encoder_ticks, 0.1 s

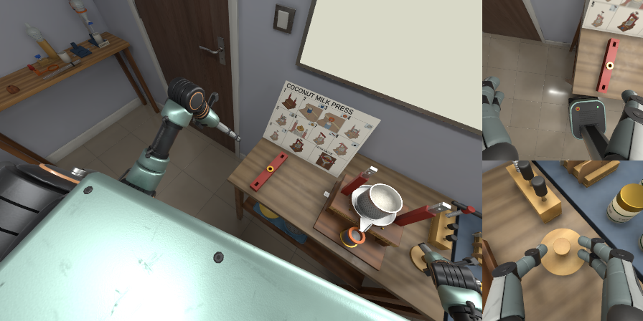R joints -16 39 87 3 -47 153, 431 -578 54, 45 -45 -77, -71 -71 0, 47, tips 0 -33 146, 12 31 147, -12 31 147. L joints 10 24 120 28 -104 97, 501 299 263, 37 -7 -93, -12 -99 2, 126, tips 0 95 132, 12 -94 134, -12 -94 134. Torso joints 831. Base. Camera 115 27 798, 48 21 -85, 41 -91 0
1868,2496,3038,2081,1517,3790,47,0,-33,146,12,31,147,-12,31,147,2157,2319,3408,2365,862,3148,126,0,95,132,12,-94,134,-12,-94,134,831,0,0,2048

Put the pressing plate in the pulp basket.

1893,2471,2991,2064,1543,3774,36,0,-27,146,12,26,147,-12,25,147,2156,2319,3409,2366,862,3149,126,0,96,132,12,-94,133,-12,-94,133,831,0,0,2048
